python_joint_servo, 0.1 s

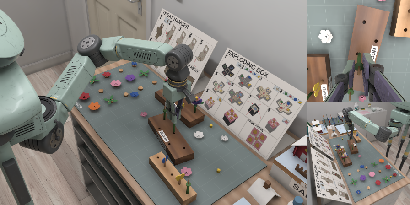R joints -37 107 72 103 68 102 18, 661 -143 133, -1 -1 -100, -100 -1 1, 13. Torso joints 613. Base. Camera 78 -826 955, 44 62 -65, 82 -57 1
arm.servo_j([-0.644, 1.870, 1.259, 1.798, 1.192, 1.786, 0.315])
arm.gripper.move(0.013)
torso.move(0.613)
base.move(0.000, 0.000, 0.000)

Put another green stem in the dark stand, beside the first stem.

arm.servo_j([-0.651, 1.865, 1.266, 1.799, 1.204, 1.783, 0.326])
arm.gripper.move(0.008)
